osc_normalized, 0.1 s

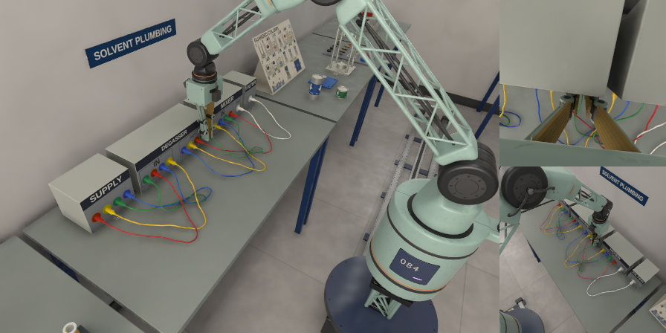R 103 -871 887, 0 0 -100, -100 -1 0, 12. Camera 959 -192 1651, -67 -37 -65, -52 85 5

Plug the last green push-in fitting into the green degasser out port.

[0.000, 0.000, 0.000, 0.000, 0.000, 0.000, 0.66]
